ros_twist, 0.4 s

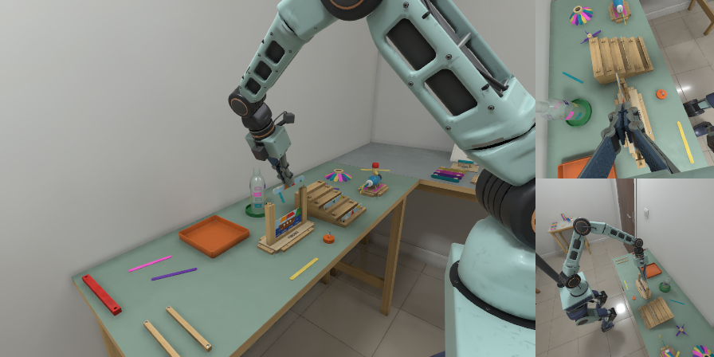R 507 -231 185, -10 -50 -86, -98 21 0, 0. Base. Camera 161 460 476, 48 -81 -35, -87 -50 -4

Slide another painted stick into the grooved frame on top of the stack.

twist: {linear: {x: 0.000, y: 0.033, z: -0.018}, angular: {x: 0.01, y: 0.00, z: 0.00}}
gripper: {position: 0.000}
cmd_vel: {linear: {x: 0.000, y: 0.000}, angular: {z: 0.000}}
